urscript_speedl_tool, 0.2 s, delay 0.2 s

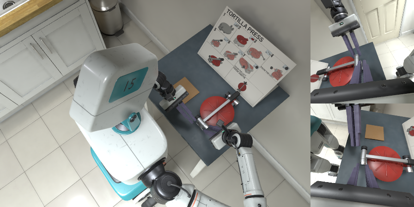R 206 1182 337, -32 85 42, 79 0 61, 22. L 126 1151 380, 60 62 -50, -76 26 -60, 7. Base. Camera 1241, -4 93 37, 100 4 0

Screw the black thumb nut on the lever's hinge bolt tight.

speedl(in_tool([0.000, 0.000, 0.000, 0.00, 0.00, 0.00]), a=5) # right
rq_move(255) # right
speedl(in_tool([-0.021, -0.061, -0.004, -0.23, 0.00, -0.27]), a=5) # left
rq_move(193) # left
set_base([0.000, 0.000, 0.00])
